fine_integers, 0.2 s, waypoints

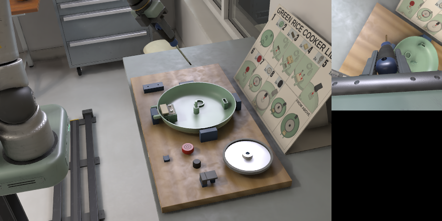R 506 198 229, 51 5 -86, 54 -80 27, 33. Camera 349 -932 778, 9 79 -60, 98 -17 -7
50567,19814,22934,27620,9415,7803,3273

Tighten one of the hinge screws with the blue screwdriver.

50349,15741,24227,26633,13301,5003,65
